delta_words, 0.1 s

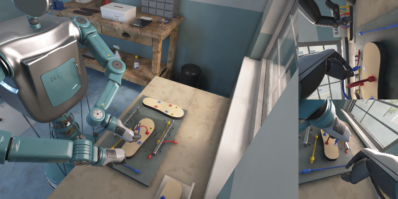R -114 722 423, -5 99 15, 95 0 31, 9, tips 15 30 124, 16 64 125, 6 43 74. L -31 721 566, 57 68 47, -69 9 72, 0, tips 15 -38 125, 16 -53 126, 6 -44 66. Base. Camera 817, 2 65 76, 100 -3 0

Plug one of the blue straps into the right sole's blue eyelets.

R right 0 close 1t500500500i500500500m500500500 L right 4 down 5 away 1 tipaway 1 cw 8 tipright 2t501491497i501508498m500500500 B500500500
